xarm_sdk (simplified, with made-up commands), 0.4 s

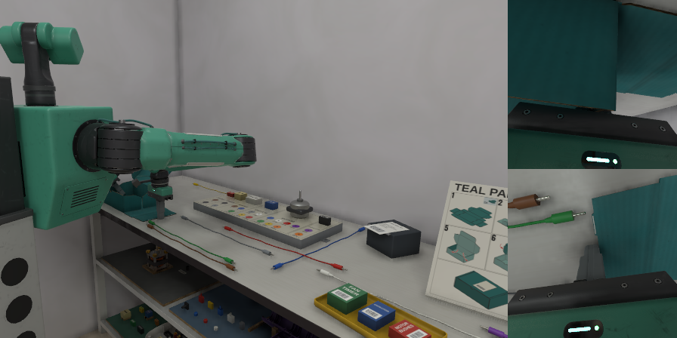R 480 -45 794, -1 0 -100, 38 92 0, 0. L 660 318 803, 54 -23 -81, 39 92 0, 2. Base. Camera -639 -919 1254, 90 39 -19, 40 -92 1
right.set_servo_cartesian([480.0, -45.1, 793.6, 180.0, -0.3, 157.5])
right.set_gripper_position(0)
left.set_servo_cartesian([659.7, 318.2, 803.2, 179.9, 35.6, 156.9])
left.set_gripper_position(19)
base.move(0.0, 0.0, 0.0)

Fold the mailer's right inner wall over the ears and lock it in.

right.set_servo_cartesian([482.2, -40.4, 803.5, 172.9, -0.5, 157.5])
left.set_servo_cartesian([660.2, 318.0, 799.8, 179.9, 35.8, 156.9])
left.set_gripper_position(2)
base.move(-0.1, -0.1, 0.0)
